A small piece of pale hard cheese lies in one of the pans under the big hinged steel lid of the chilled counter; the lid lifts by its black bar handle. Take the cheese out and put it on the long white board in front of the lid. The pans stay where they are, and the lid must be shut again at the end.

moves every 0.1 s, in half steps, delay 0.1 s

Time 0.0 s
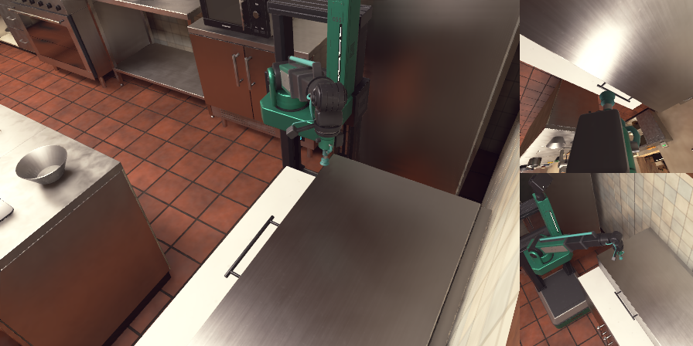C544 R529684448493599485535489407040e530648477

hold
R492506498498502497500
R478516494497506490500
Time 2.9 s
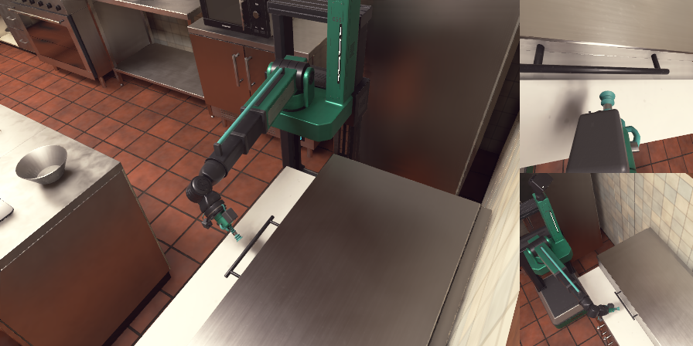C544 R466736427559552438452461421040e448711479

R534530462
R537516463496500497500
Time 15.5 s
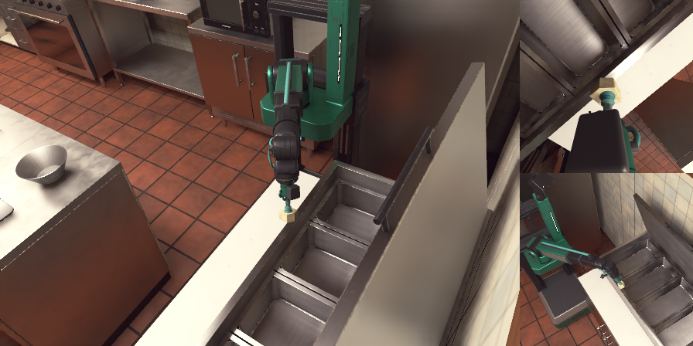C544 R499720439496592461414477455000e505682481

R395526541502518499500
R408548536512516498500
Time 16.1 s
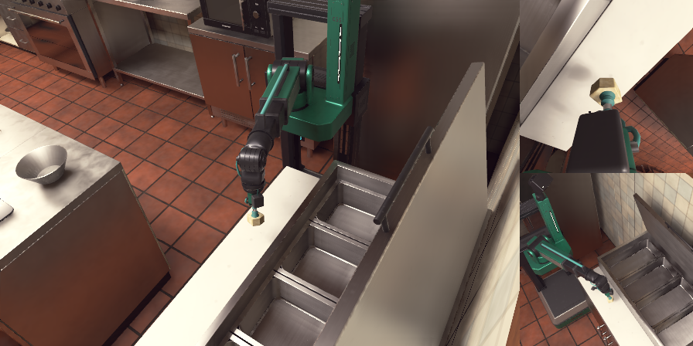C544 R476737448494597476408486464000e485692485

R497584504533500493500
R497564504525500495500
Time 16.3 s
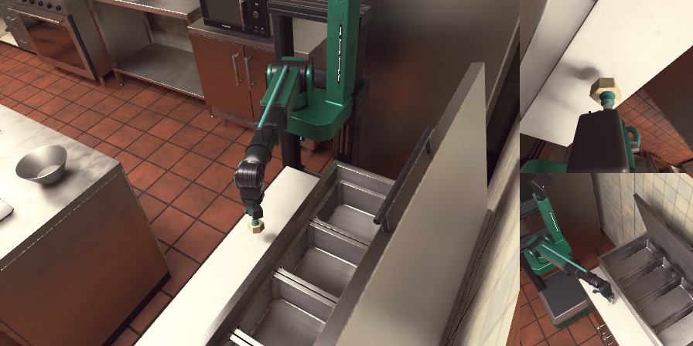C544 R475747449498599490407494463000e483700479

R498546501516500496500
R498534501508500498500
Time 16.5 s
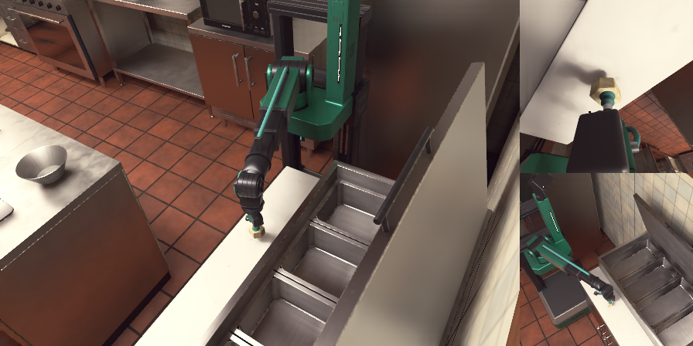C544 R475754449499600498407498463000e482705475

R500526500503500498500
R500522500
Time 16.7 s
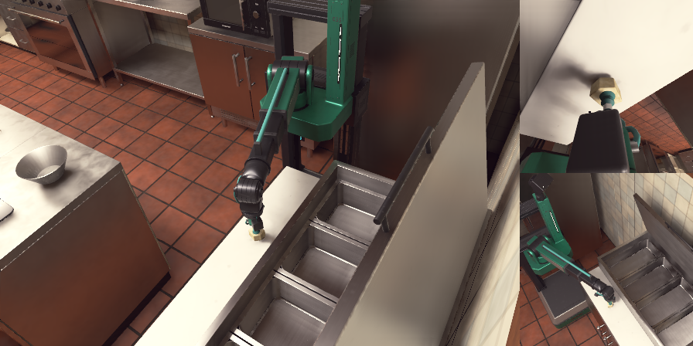C544 R475757449500600500407500463000e481709474

R500514500
hold
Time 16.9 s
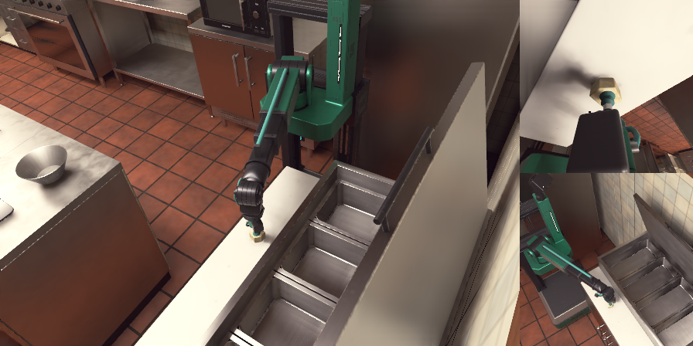C544 R475759449500600500407500463000e481711473

hold
R500502500500500500530
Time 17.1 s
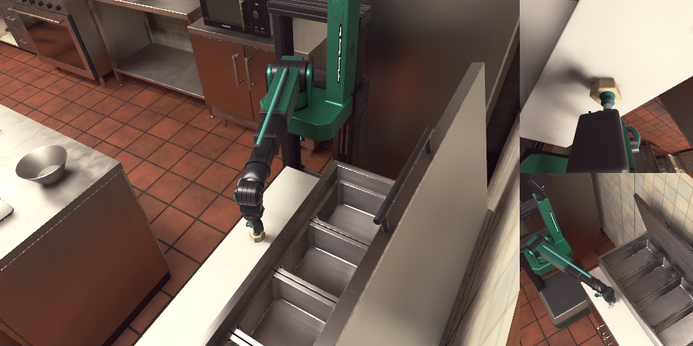C544 R475759449500600500407500463000e481711473

hold
hold
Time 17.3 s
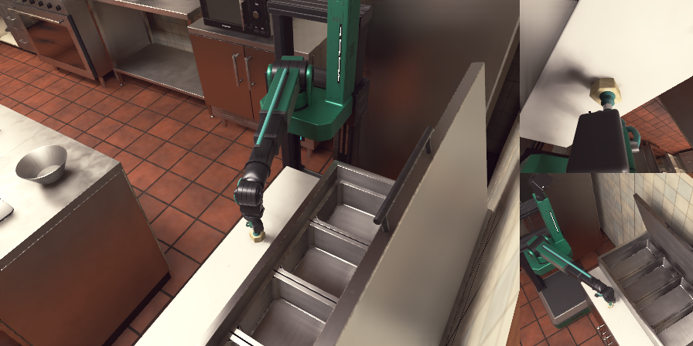C544 R475759449500600500407500463000e481711473

hold
hold
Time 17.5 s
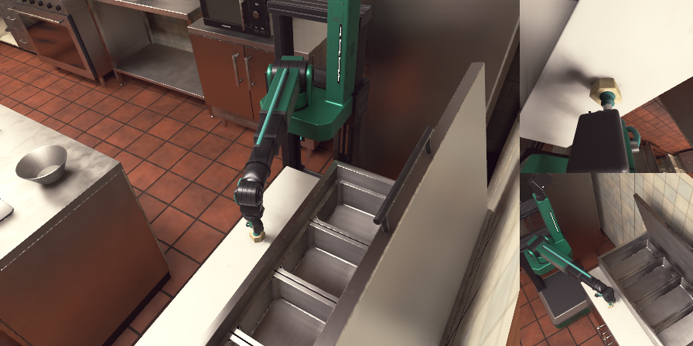C544 R475759449500600500407500463040e481711473

hold
R500488500
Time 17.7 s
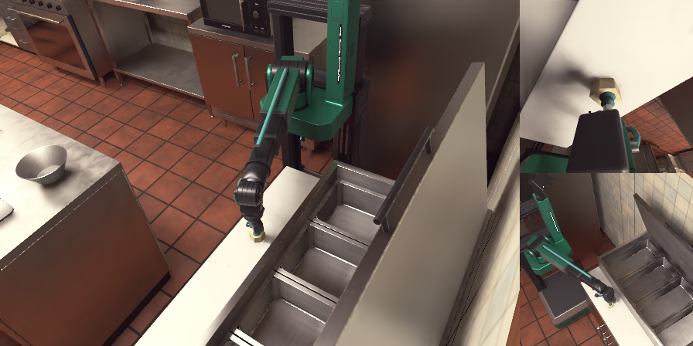C544 R475759449500600500407500463040e481711473

R500468500
R504440495497498502500
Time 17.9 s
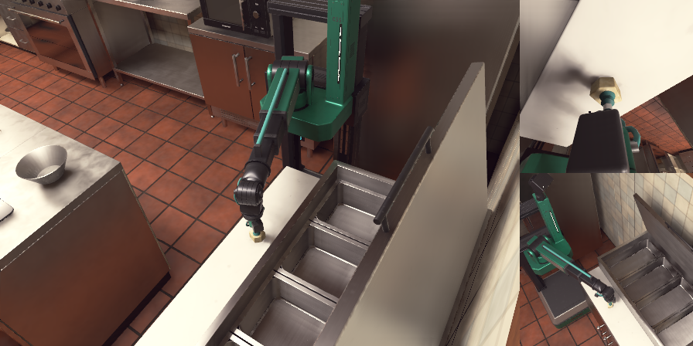C544 R475757449500600500407500463040e481711473

R513416486490498503500
R524402473481496504500
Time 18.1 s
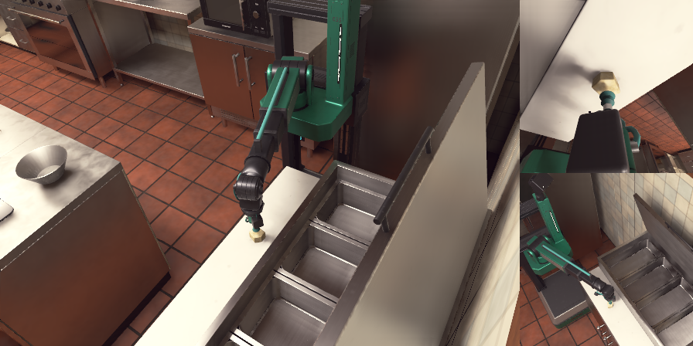C544 R476750448499600498407499462040e481706473

R535402460471494505500
R541402451466492505500
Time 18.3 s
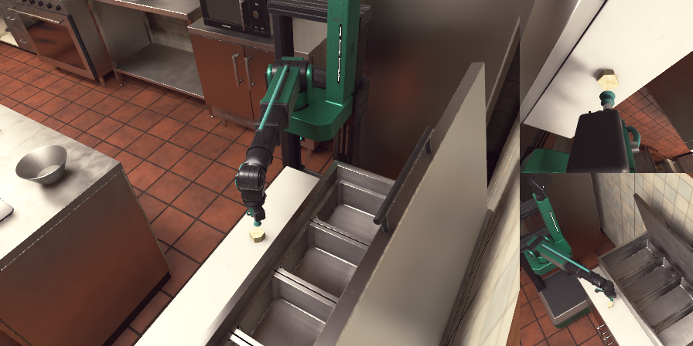C544 R478740445498600491408495461040e484698474

R543402450464492506500
R545402449466492505500
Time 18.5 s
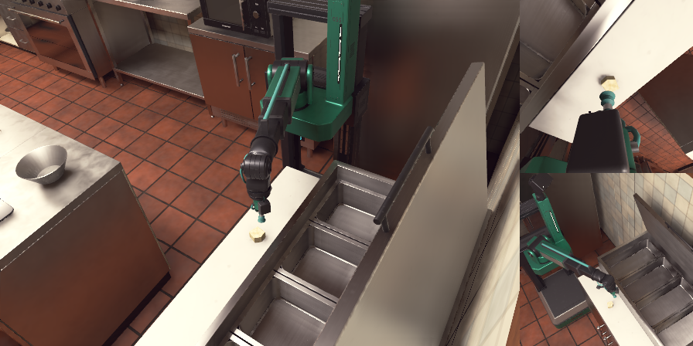C544 R483730440497598479409488460040e488690475

R545402449470492503500
R546404447475490500500
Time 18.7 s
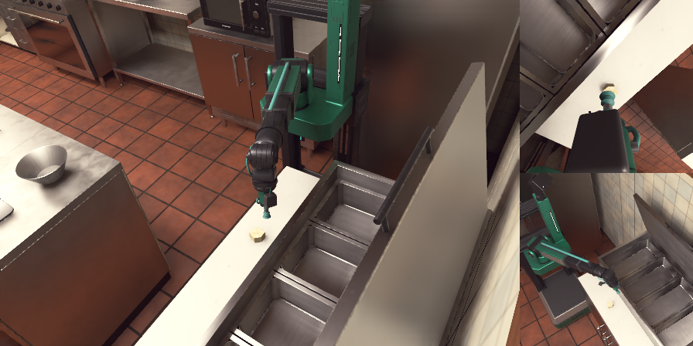C544 R488720435495594467411481459040e492682475

R546404447480490497500
R546406447484490495500
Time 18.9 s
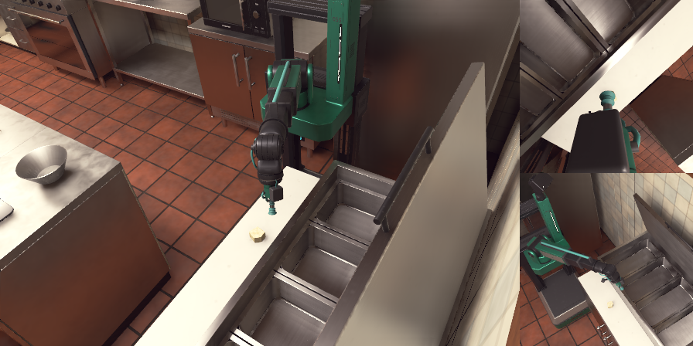C544 R492710430497591459412478457040e496675474

R546408447487490493500
R548408443493490492500
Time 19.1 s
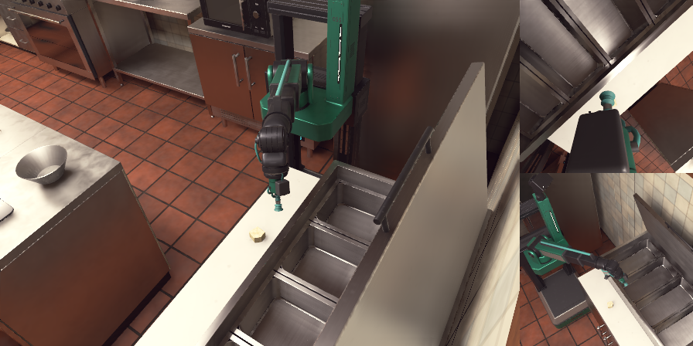C544 R497700424500589455413477456040e499667471

R550408442497490490500
R548410443497490490500
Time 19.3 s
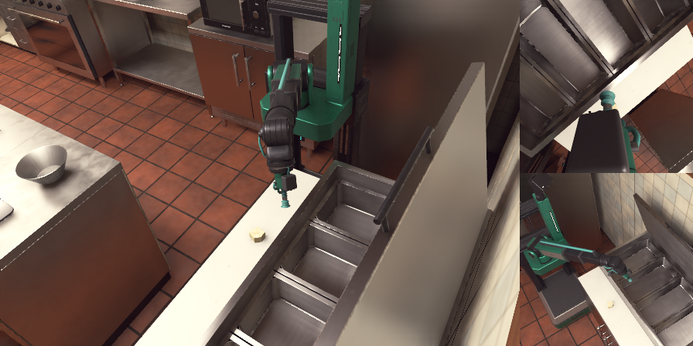C544 R502691418504588453414479453040e502659466

R549406445496490489500
R549410445499490489500
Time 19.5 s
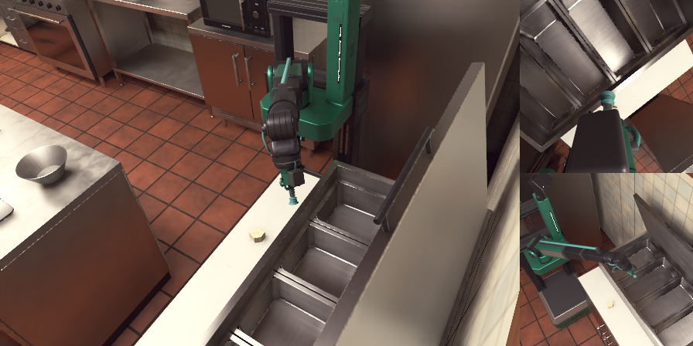C544 R507681413509587452415481450040e504651460

R551408444499488489500
R546410444499488489500
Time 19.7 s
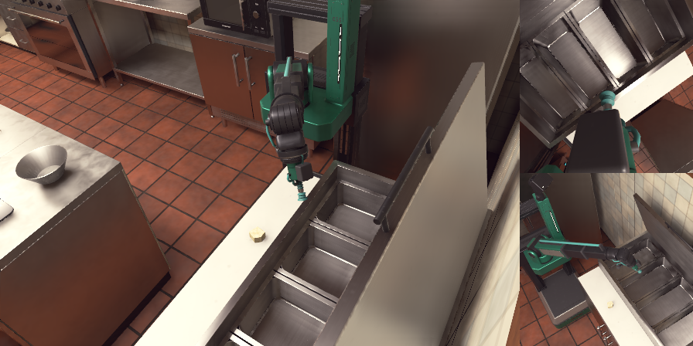C544 R512672407514587452417484447040e506642454

R547408446499490489500
R549408445499490489500
